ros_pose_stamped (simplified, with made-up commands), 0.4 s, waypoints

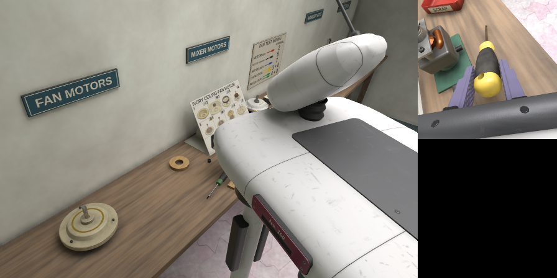R 709 -245 75, 16 -79 -59, -99 -14 -7, 34. Base. Camera -200 433 919, 73 -38 -57, -43 -90 5
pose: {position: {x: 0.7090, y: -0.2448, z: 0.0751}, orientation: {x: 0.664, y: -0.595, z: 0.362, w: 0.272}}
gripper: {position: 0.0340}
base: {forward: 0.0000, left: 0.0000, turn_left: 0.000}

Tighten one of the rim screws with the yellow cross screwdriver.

pose: {position: {x: 0.6855, y: -0.1025, z: 0.1353}, orientation: {x: 0.747, y: -0.582, z: 0.267, w: 0.180}}
gripper: {position: 0.0285}
